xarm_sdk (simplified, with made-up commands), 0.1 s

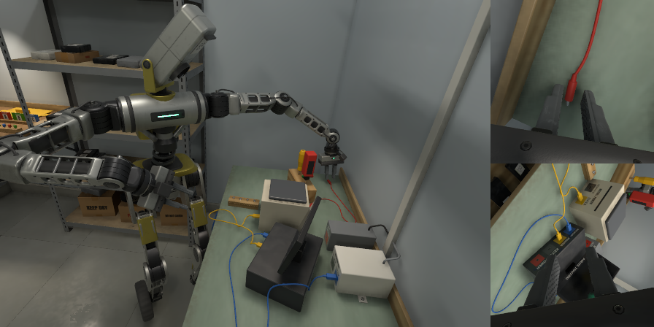R 408 -49 239, 0 79 -61, -44 55 71, 33. L 275 730 42, 13 7 -99, -41 -91 -12, 23. Base. Camera 1020 -239 697, -75 47 -47, 51 86 5
right.set_servo_cartesian([408.1, -48.9, 238.9, 131.0, 20.6, -163.2])
right.set_gripper_position(253)
left.set_servo_cartesian([274.7, 730.0, 42.4, -173.0, -5.0, -24.9])
left.set_gripper_position(178)
base.move(0.0, 0.0, 0.0)

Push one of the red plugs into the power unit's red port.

right.set_servo_cartesian([408.1, -49.0, 238.9, 131.0, 20.6, -163.2])
left.set_servo_cartesian([276.6, 733.6, 26.4, -172.9, -5.0, -24.9])
base.move(0.1, 0.2, 0.0)
